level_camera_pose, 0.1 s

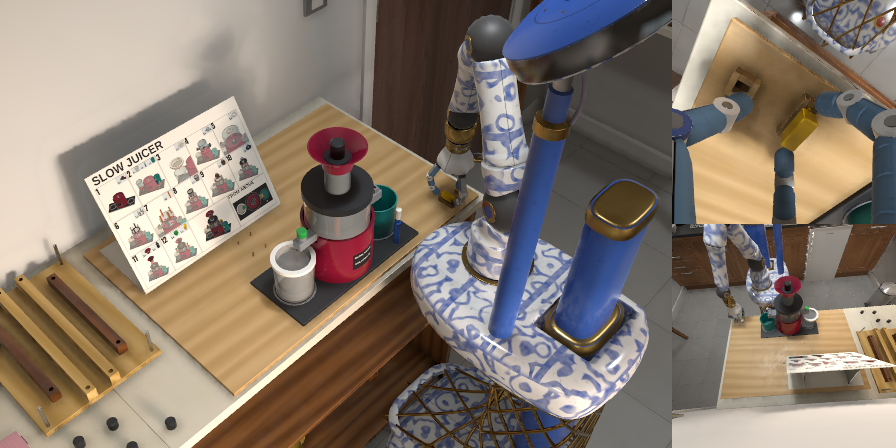R 299 1390 1471, 0 100 0, -64 0 -76, 55, tips 0 -36 146, 31 18 146, -31 18 147. Base. Camera 1433, 0 72 70, 100 0 0
R575847618500600500436500424055t500500500i500500500m500500500 B500500500

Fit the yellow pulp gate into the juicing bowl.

R575848618500600500435500424051i496498500m504497500
